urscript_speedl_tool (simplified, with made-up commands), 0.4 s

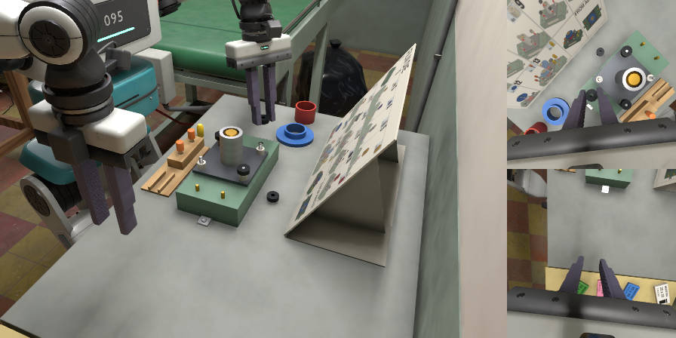R -184 390 394, 0 100 0, 92 0 -39, 35. L 30 443 766, 10 98 -16, -86 0 -50, 24. Base. Camera 577, 1 61 79, 100 -2 0

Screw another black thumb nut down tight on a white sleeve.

right: speedl(in_tool([0.000, 0.000, 0.000, 0.00, 0.00, 0.00]), a=5)
right: rq_move(185)
left: speedl(in_tool([0.053, 0.053, 0.063, 0.04, 0.00, -0.21]), a=5)
left: rq_move(255)
set_base([0.000, 0.000, 0.000])
